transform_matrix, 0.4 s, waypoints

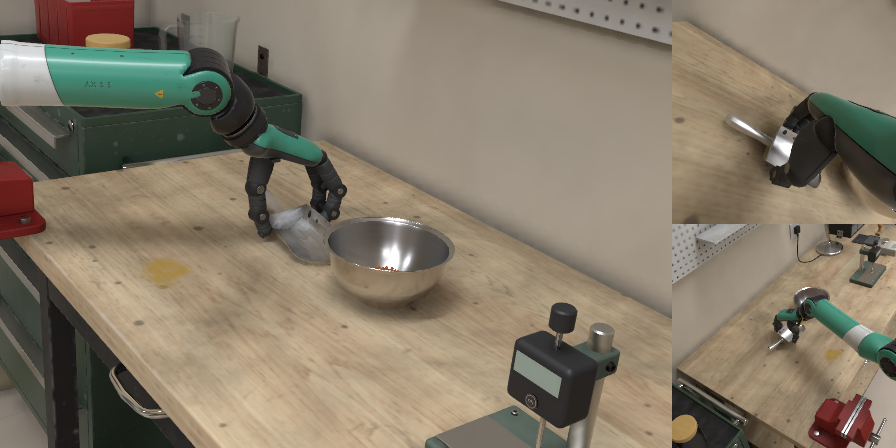R 852 396 31, 9 7 -99, 80 59 11, 64, tips 21 14 153, 30 97 155, 6 99 154. Camera 1091 -848 561, -13 91 -39, 98 17 7
matrix: -0.592 0.801 0.086 0.852 0.806 0.589 0.066 0.396 0.002 0.109 -0.994 0.031; gripper: 0.064; thumb: 0.021 0.014 0.153; index: 0.030 0.097 0.155; middle: 0.006 0.099 0.154

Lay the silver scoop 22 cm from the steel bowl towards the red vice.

matrix: -0.592 0.801 0.086 0.853 0.806 0.589 0.066 0.396 0.002 0.109 -0.994 0.031; gripper: 0.069; thumb: 0.021 0.011 0.153; index: 0.030 0.100 0.155; middle: 0.006 0.101 0.154
